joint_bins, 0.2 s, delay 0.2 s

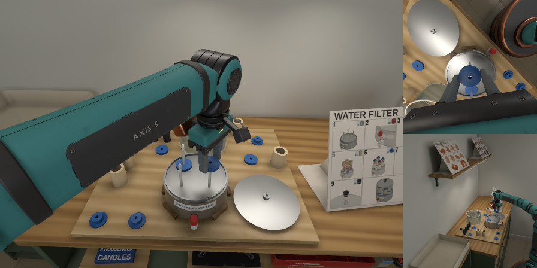R joints 50 -2 93 0 89 -90, 428 -437 197, 0 0 -100, -64 77 0, 48. Camera 65 -326 573, 77 -19 -61, -23 -97 1

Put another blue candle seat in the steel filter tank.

128 128 128 128 128 128 88
